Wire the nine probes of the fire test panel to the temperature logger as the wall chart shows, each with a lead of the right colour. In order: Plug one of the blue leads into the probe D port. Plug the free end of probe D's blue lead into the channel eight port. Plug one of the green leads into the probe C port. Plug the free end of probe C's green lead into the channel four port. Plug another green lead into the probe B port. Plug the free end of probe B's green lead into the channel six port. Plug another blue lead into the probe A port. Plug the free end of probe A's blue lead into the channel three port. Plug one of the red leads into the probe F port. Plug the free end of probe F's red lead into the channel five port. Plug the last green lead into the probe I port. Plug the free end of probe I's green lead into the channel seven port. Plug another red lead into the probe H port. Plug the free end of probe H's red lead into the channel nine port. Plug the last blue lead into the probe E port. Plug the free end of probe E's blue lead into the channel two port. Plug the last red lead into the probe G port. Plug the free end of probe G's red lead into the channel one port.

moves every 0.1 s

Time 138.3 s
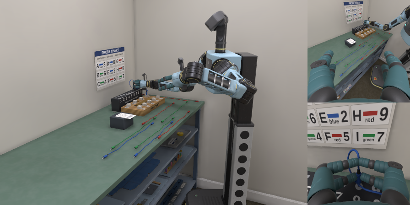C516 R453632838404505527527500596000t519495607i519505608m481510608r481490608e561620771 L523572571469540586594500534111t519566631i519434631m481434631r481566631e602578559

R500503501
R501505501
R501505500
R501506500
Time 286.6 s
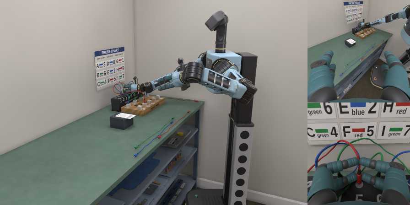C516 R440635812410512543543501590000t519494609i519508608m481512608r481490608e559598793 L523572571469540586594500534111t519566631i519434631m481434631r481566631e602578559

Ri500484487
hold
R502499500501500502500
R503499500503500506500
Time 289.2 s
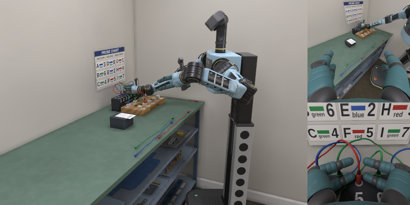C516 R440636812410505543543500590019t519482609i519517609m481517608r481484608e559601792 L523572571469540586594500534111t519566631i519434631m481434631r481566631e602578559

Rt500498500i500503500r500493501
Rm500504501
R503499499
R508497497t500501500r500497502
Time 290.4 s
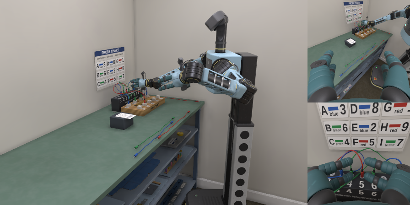C516 R454621802405508529529500596021t519482609i519519609m481518609r481481609e573590805 L523572571469540586594500533111t519566631i519434631m481434631r481566631e602578559

R514471468498463488500
R518479462499460487500
R524486457500458486500
R529492454502458484500
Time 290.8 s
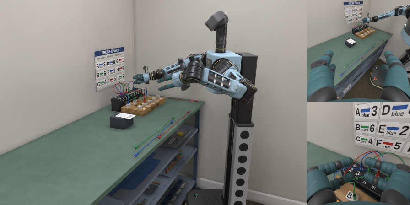C516 R460614788404522485485500599021t519482609i519519609m481518609r481481609e583578811 L523572571469540586594500534111t519566631i519434631m481434631r481566631e602578559

R536498451505459481500
R542500447509459480500
R547504444512461479500
R551508445515463478500
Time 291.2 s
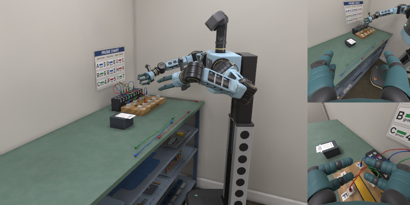C516 R474615770426545450443498582021t519482609i519519609m481518609r481481609e587573813 L523572571469541586594500534111t519566631i519434631m481434631r481566631e602578559

R554513447518467477500
R556516450521471477500
R557519452524475477500
R558521454527478478500
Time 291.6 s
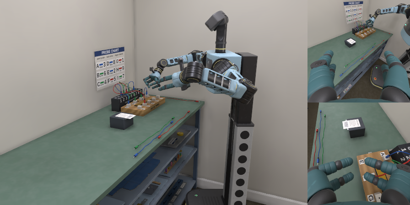C516 R493621752459573446419499559021t519482609i519519609m481518609r481481609e586572813 L523572571469541586594500534111t519566631i519434631m481434631r481566631e602578559

R559524456528481480500
R559527458530484482500e472528490
R559530460530488483500
R558533462530493484500
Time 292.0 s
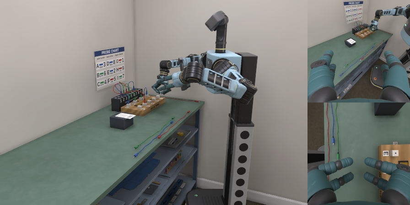C516 R514631739485594469410499543021t519482609i519519609m481518609r481481609e579580810 L523572571469541586594500534111t519566631i519434631m481434631r481566631e602578559

R556536465528497486500
R554541468526499488500
R547542473520500491500
R536541479513501494500
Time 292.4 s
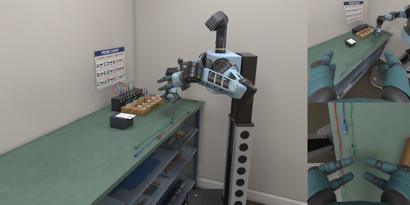C516 R531645729497600496409499542021t519482609i519519609m481518609r481481609e567593801 L523572571469541586594500534111t519566631i519434631m481434631r481566631e602578559

R524535487507501497500
R515529493
R508520498
R504511500
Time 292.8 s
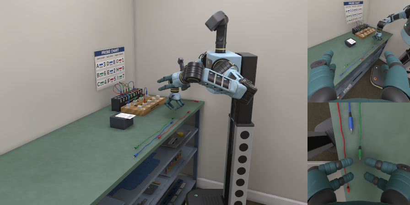C516 R536655726499600500410499543021t519482609i519519609m481518609r481481609e566599797 L523572571469541586594500534111t519566631i519434631m481434631r481566631e602578559

hold
hold
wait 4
R501500502
hold
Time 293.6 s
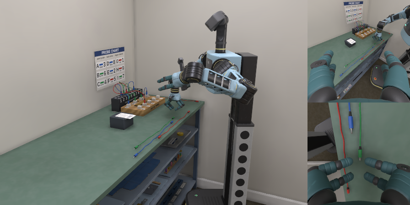C516 R536655726499600500410499543021t519482609i519519609m481518609r481481609e566600797 L523572571469540586594500534111t519566631i519434631m481434631r481566631e602578559

hold
hold
R499505497t500505500i500495500m500495500r500505500
R496512493
R492521487500501499500t500505500i500495500m500495500r500505500
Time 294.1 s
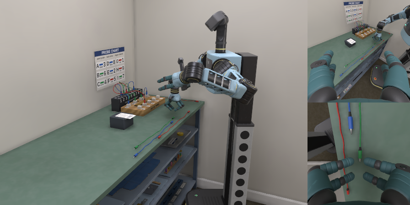C516 R536657725499600500410499543015t519485609i519516609m481515609r481484609e565601796 L523572571469540586594500534111t519566631i519434631m481434631r481566631e602578559

R489527484t500501500i500499500m500499500r500501500
R491529485t500503498i500496498m500496498r500504498e491513484
R494527490t500501500i500499500m500499500r500501500
R498521496t500502499i500497498m500496498r500503498
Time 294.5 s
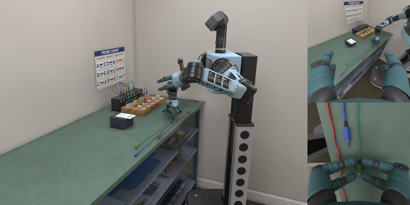C516 R532666720501600501410500543008t519488608i519513608m481512608r481488608e562605790 L523572571469541586594500534111t519566631i519434631m481434631r481566631e602578559

R500517499t500504498i500494497m500494497r500506497
R501514501t500500501i500499501m500500501r500500501
R500512501t500499501i500501502r500499502
hold
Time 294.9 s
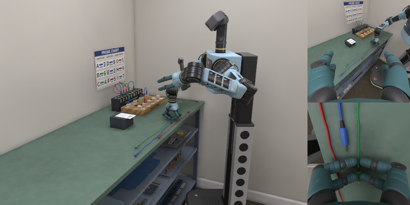C516 R532671720500600500410500543005t519489609i519510608m481510608r481490607e563607789 L523572571469540586594500534111t519566631i519434631m481434631r481566631e602578559

R501505501m500502502
Rr500498503
Rm500501501
Rr500499502
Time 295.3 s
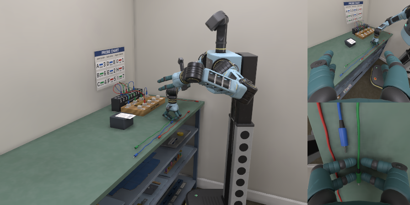C516 R532672720500600500410500543007t519488609i519511609m481512609r481488609e563607789 L523572571469540586594500534111t519566631i519434631m481434631r481566631e602578559

hold
Rt500504501i500496501r500499501
R500504501
Rt500504501i500496501
Rt500505501i500495501
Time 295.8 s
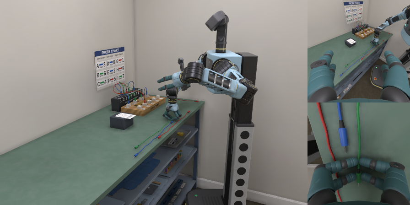C516 R532672720500600500410500543000t519492609i519508609m481512609r481488609e563607789 L523572571469540586594500534111t519566631i519434631m481434631r481566631e602578559

hold
Rt500503500i500495500
Rt500504497i500494496m500493496r500507496
R501504501t500507493i500488490m500487491r500513491
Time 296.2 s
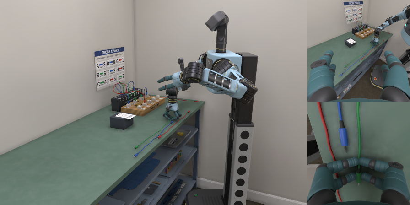C516 R532672720500600500410500543000t519494609i519507609m481512609r481488609e563607789 L523572571469540586594500534111t519566631i519434631m481434631r481566631e602578559

R501499501t500510490i500484485m500483486r500517486
R501492501m500485487r500516487
R502484501t500509492i500485487m500485488r500515488
R504477501t500509493
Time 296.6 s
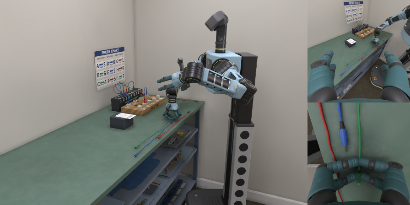C516 R532670720500600500410500543000t519495607i519506608m481510608r481490608e563607789 L523572571469540586594500534111t519566631i519434631m481434631r481566631e602578559

R503477506502494501500
R499480515505485503500
R494485529510474504500
R489489543514465504500
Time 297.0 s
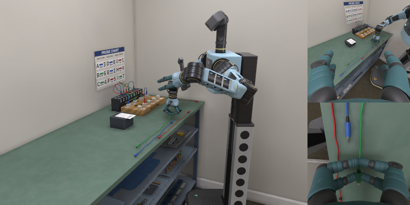C516 R531663724497600505405496530000t519495607i519506608m481510608r481490608e562603792 L523572571469540586594500534111t519566631i519434631m481434631r481566631e602578559

R486492553518459501500
R485494560521457498500
R486495563522458494500
R487495565523459491500
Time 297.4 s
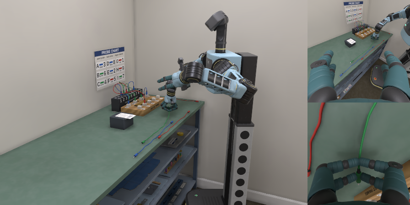C516 R526661743490597523402495481000t519495607i519506608m481510608r481490608e564595798 L523572571469540586594500534111t519566631i519434631m481434631r481566631e602578559

R489494565523461489500e507476515
R490494566523462486500
R491492566523463484500
R492491565523464482500
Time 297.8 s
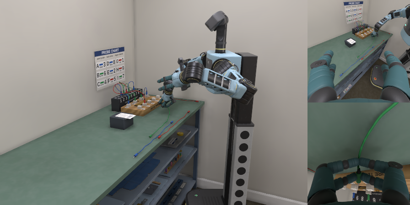C516 R522658765489590543421518441000t519495607i519506608m481510608r481490608e567587804 L523572571469540586594500534111t519566631i519434631m481434631r481566631e602578559

R493488563523464481500
R494487560523465480500
R494485558523465479500
R493483555523465479500
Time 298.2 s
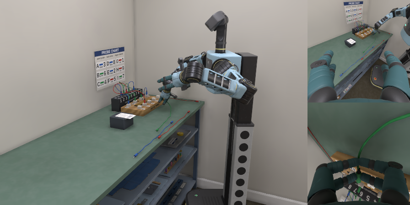C516 R519654786486579560459550424000t519495607i519506608m481510608r481490608e572582807 L523572571469540586594500534111t519566631i519434631m481434631r481566631e602578559

R492481552524464478500
R492479548525464477500
R492478544527465476500
R491477540528465476500
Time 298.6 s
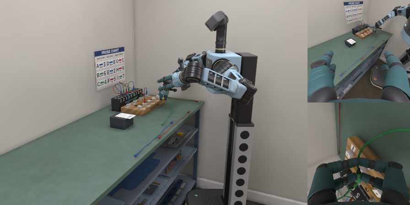C516 R516648801478567571500573432000t519495607i519506608m481510608r481490608e578578810 L523572571469540586594500534111t519566631i519434631m481434631r481566631e602578559

R490476535529466475500
R490475530530467475500
R490475526531469475500
R490476522533470475500
